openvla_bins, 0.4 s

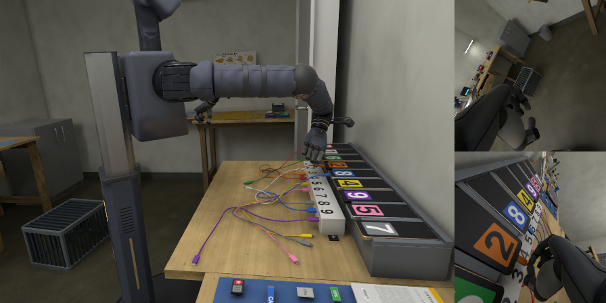R 310 54 1030, -19 93 32, -25 27 -93, 0, tips 17 39 105, 19 54 106, 7 43 69, -10 41 60, -21 40 54. L -128 -141 1551, -8 99 13, 74 15 -66, 7, tips 18 -32 107, 18 -62 108, 7 -44 74, -10 -40 66, -21 -39 59. Base. Camera 432, -5 -96 -28

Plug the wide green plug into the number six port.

122 115 126 128 138 124 22 128 125 127 128 131 128 127 129 130 128 129 130 128 128 128 128 128 128 128 128 128 17 128 128 128 128 128 128 128 128 128 128 128 128 128 128 128 128 128 128
